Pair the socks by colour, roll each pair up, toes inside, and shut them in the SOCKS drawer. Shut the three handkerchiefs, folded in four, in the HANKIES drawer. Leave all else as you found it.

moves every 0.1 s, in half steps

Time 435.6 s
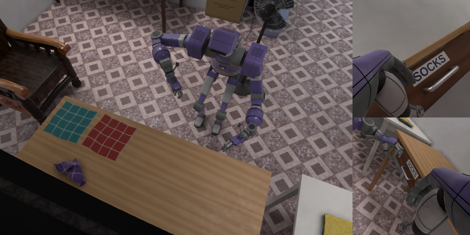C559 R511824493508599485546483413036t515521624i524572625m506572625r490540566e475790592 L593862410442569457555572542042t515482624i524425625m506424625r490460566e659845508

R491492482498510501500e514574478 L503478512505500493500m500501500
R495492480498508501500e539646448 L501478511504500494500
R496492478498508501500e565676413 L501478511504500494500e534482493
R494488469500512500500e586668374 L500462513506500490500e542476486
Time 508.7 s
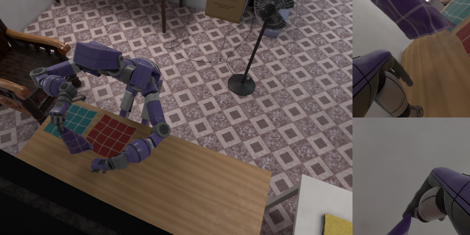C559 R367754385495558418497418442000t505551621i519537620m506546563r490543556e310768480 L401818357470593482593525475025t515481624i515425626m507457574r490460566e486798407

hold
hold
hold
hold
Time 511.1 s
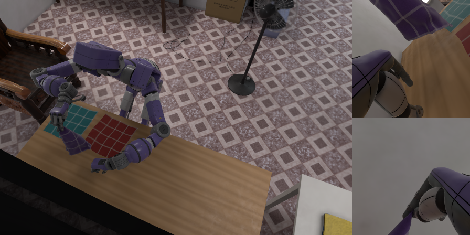C559 R367754385495558419497418442000t505551621i519536620m506546563r490543556e310768480 L401818357469593482593525475025t515481624i515425626m507457574r490460566e486798407

hold
hold
hold
hold
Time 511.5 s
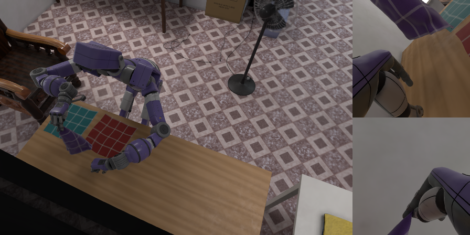C559 R367754385495558419497418442000t505551621i519536620m506546563r490543556e310768480 L401818357469593482593525475025t515481624i515425626m507457574r490460566e486798407

hold
hold
hold
hold
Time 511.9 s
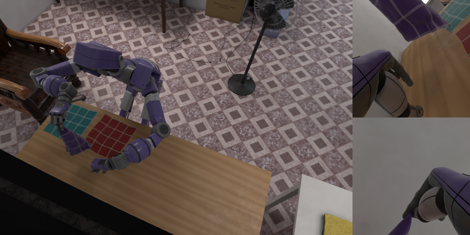C559 R367754385495558419497418442000t505551621i519536620m506546563r490543556e310768480 L401818357469593482593525475025t515481624i515425626m507457574r490460566e486798407

hold
hold
hold
hold
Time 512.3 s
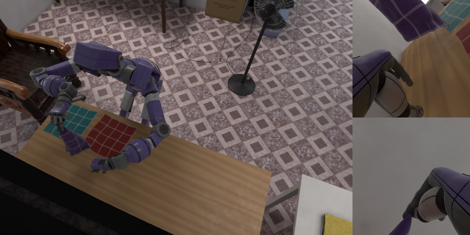C559 R367754385495558419497418442000t505551621i519536620m506546563r490543556e310768480 L401818357469593482593525475025t515481624i515425626m507457574r490460566e486798407

hold
hold
hold
hold
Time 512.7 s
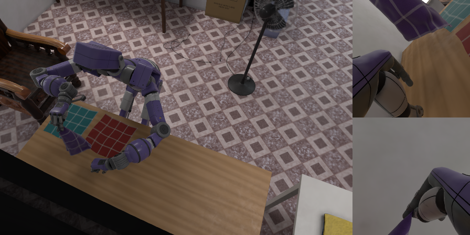C559 R367754385495558419497418442000t505551621i519536620m506546563r490543556e310768480 L401818357469593482593525475025t515481624i515425626m507457574r490460566e486798407

hold
hold
hold
hold
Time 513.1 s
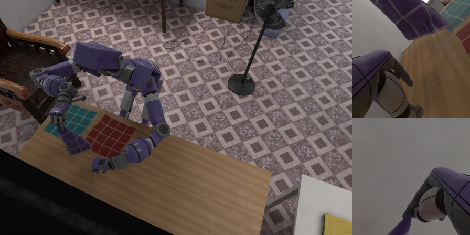C559 R367754385495558419497418442000t505551621i519536620m506546563r490543556e310768480 L401818357469593482593525475025t515481624i515425626m507457574r490460566e486798407

hold
hold
hold
hold
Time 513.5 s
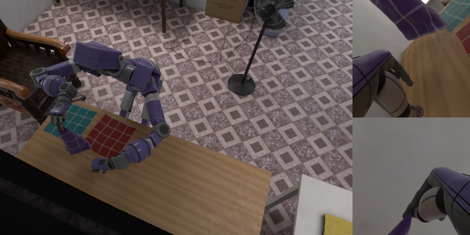C559 R367754385495558419497418442000t505551621i519536620m506546563r490543556e310768480 L401818357469593482593525475025t515481624i515425626m507457574r490460566e486798407

hold
hold
hold
hold
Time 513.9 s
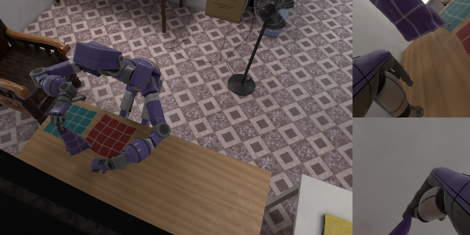C559 R367754385495558419497418442000t505551621i519536620m506546563r490543556e310768480 L401818357469593482593525475025t515481624i515425626m507457574r490460566e486798407

hold
hold
hold
hold
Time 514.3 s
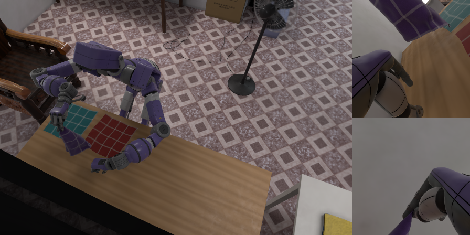C559 R367754385495558419497418442000t505551621i519536620m506546562r490543556e310768480 L401818357469593482593525475025t515481624i515425626m507457574r490460566e486798407

hold
hold
hold
hold
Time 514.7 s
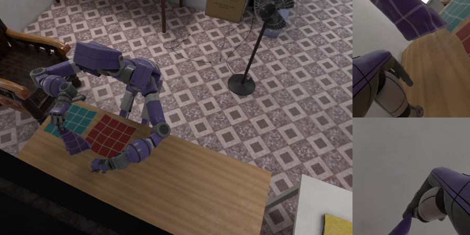C559 R367754385495558419497418442000t505551621i519536620m506546563r490543556e310768480 L401818357469593482593525475025t515481624i515425626m507457574r490460566e486798407

hold
hold
hold
hold
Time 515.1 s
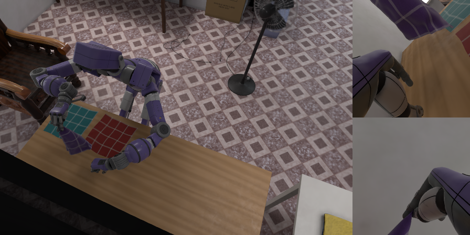C559 R367754385495558419497418442000t505551621i519536620m506546563r490543556e310768480 L401818357469593482593525475025t515481624i515425626m507457574r490460566e486798407

hold
R499500503500496500500 L503500501504498500500
R499498503500492500500 L506498504509496500500
R498498505500488500500 L512496505513494498500
R497498508503484501500 L514494506515492499500
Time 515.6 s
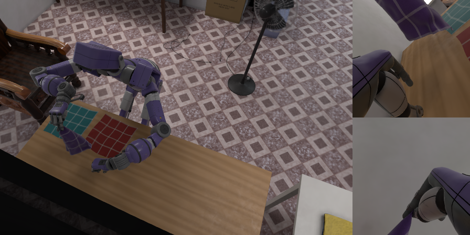C559 R367753386500558418500418442000t505551621i519536619m506546562r490543556e308768482 L403818358470594486594526479025t515481624i515425626m507457574r490460566e487798408

R496498511503480501500 L516492506520492499500
R496498511502480499500 L517494507521490498500
R498500510503480501500 L517494507521490498500
R498498510503478501500 L518494509521490498500
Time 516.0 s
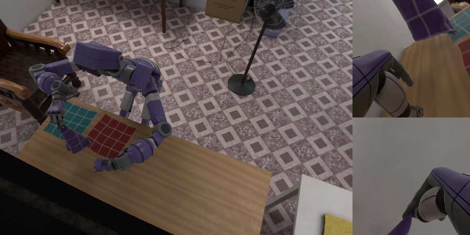C559 R367753388511560420509420441000t505551621i519536619m506546562r490543556e305768488 L406817360472596499595528490025t515481624i515425626m507457574r490460566e489797408

R498498510503478501500 L515494508521490498500
R495498509503478501500e490484529 L513494509523490498500
R497498508502478499500e490480529 L516494510523490498500
R498498510502478499500 L516494510521490497500
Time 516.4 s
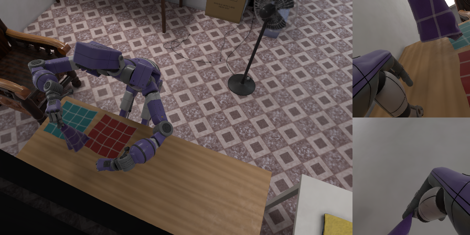C559 R367753390524561424520421442000t505551621i520535619m506547562r490543556e303765495 L410815362473595513596527502025t515481624i515425626m507457574r490460566e490796408

R498500510503478501500 L514494511521490498500
R498498510503478501500 L512494510521490498500
R500498509503480501500 L511496508521490497500
R500498509503482501500e504456518 L511496508519492497500
